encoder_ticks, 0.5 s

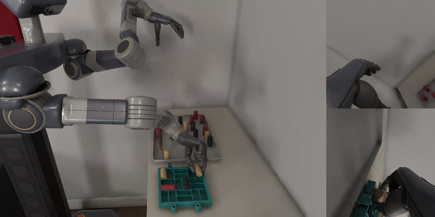R joints -4 84 -122 66 42 -99 66, 572 -128 896, 2 -83 -55, 100 -3 8, 10, tips 15 29 125, 15 63 126, 7 45 64, -10 42 57, -22 41 52. L joints -27 109 47 98 -60 -110 -67, 490 304 1288, 31 8 -95, -95 12 -30, 96, tips 15 12 123, 21 -106 124, 4 -106 125, -13 -107 122, -28 -104 102. Torso joints 578. Base. Camera 441 -769 1471, 1 89 -45, 100 -2 -2
2001,3001,659,2795,2527,927,2794,10,15,29,125,15,63,126,7,45,64,-10,42,57,-22,41,52,1744,3288,2581,3168,1361,796,1282,96,15,12,123,21,-106,124,4,-106,125,-13,-107,122,-28,-104,102,578,0,0,2048

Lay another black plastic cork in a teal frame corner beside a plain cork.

2002,2998,658,2795,2525,928,2796,13,15,27,125,15,65,125,7,43,69,-10,41,61,-21,40,56,1744,3287,2581,3168,1361,796,1282,96,15,12,123,21,-106,124,4,-106,125,-13,-107,122,-28,-104,102,578,0,0,2048
